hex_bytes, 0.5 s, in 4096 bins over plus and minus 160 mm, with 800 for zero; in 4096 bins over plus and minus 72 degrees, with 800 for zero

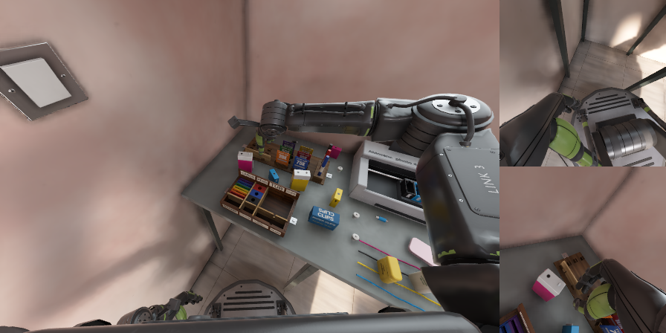R 41 416 465, -3 100 0, 0 0 100, 14, tips 15 32 125, 23 61 125, 7 61 125, -10 40 66, -21 40 59. L -190 787 4, 56 74 -38, 11 -52 -85, 96, tips 15 12 123, 21 -106 124, 4 -106 125, -13 -107 122, -28 -104 102. Base. Head -2 48. Camera 1343, 0 74 67, 100 0 0

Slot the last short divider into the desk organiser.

83DAC68998107F2A29DB28008008008008008008008008008008008008008008007FF7FC7FE800800800000800800800800800800800800800800800800800800800800800800800800
